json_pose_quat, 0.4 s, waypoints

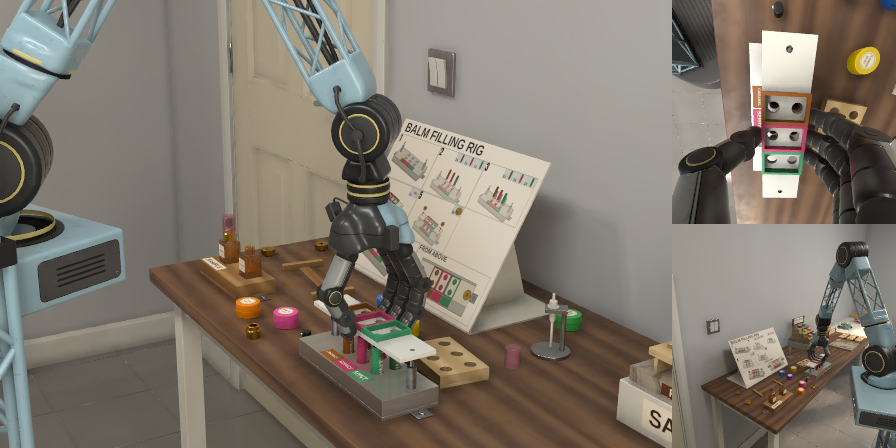R 360 -425 895, 3 -2 -100, 93 -37 3, 53, tips 0 -39 176, 30 37 178, 0 37 178, -30 37 178. Base. Camera -731 -1222 1452, 75 59 -30, 62 -79 0
{"arm": {"position": [0.360, -0.425, 0.895], "rotation": [0.015, 0.828, 0.561, 0.008], "gripper": 0.053, "thumb": [0.000, -0.039, 0.176], "index": [0.030, 0.037, 0.178], "middle": [0.000, 0.037, 0.178], "ring": [-0.030, 0.037, 0.178]}, "base": [0.000, 0.000, 0.000]}

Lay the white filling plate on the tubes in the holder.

{"arm": {"position": [0.359, -0.425, 0.881], "gripper": 0.037, "thumb": [0.000, -0.021, 0.171], "index": [0.030, 0.027, 0.176], "middle": [0.000, 0.027, 0.176], "ring": [-0.030, 0.027, 0.176]}}
